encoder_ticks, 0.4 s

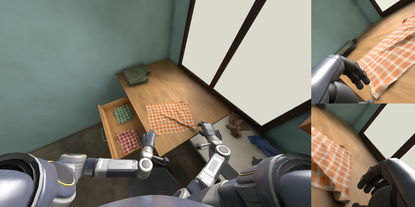R joints 72 -19 -21 94 61 -48 -86, 422 -315 813, 46 0 -89, 89 0 46, 26, tips 15 26 125, 21 67 125, 4 67 125, -13 67 122, -28 70 109. L joints 54 28 -144 95 -50 -77 104, 360 22 812, 46 -4 -89, -89 7 -46, 25, tips 15 -26 125, 24 -67 125, 6 -66 125, -10 -40 66, -22 -39 60. Torso joints 653. Base. Head 0 52. Camera 107 0 1507, 62 0 -79, 0 -100 0
2864,1827,1808,3123,2737,1498,1073,26,15,26,125,21,67,125,4,67,125,-13,67,122,-28,70,109,2663,2372,405,3134,1482,1167,3228,25,15,-26,125,24,-67,125,6,-66,125,-10,-40,66,-22,-39,60,653,0,0,2048,2049,2639

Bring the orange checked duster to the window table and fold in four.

2844,1871,1772,3221,2552,1421,1298,25,15,26,125,21,67,126,4,67,125,-13,68,122,-28,70,109,2682,2390,468,3254,1604,1152,3088,26,15,-26,125,24,-67,125,6,-67,125,-10,-40,66,-21,-39,59,653,0,0,2048,2049,2639
